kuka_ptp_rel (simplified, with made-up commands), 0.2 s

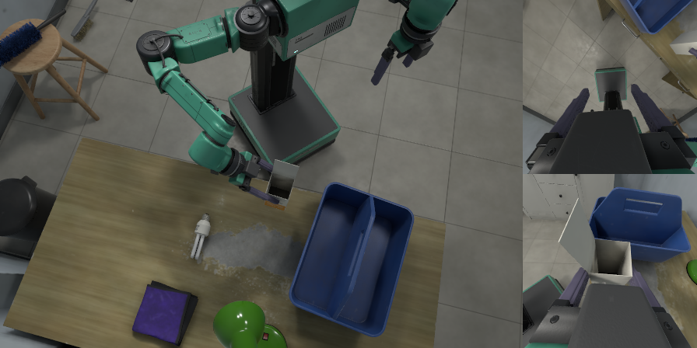R joints 88 108 -80 119 124 -53 -38, 452 -346 190, 58 52 -62, 66 -75 0, 61. L joints 147 8 -101 72 144 -105 66, 391 -12 393, 0 0 -100, 0 -100 0, 80. Torso joints 645. Camera 643 -511 1130, -25 15 -96, 52 86 0

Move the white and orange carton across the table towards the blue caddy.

R: PTP_REL {A1 -2.28, A2 -4.11, A3 -2.06, A4 0.07, A5 -1.78, A6 4.57, A7 -0.57}
R: GRIP(59.1)
L: PTP_REL {A1 0.18, A2 0.06, A3 0.07, A4 0.22, A5 0.11, A6 0.03, A7 0.17}
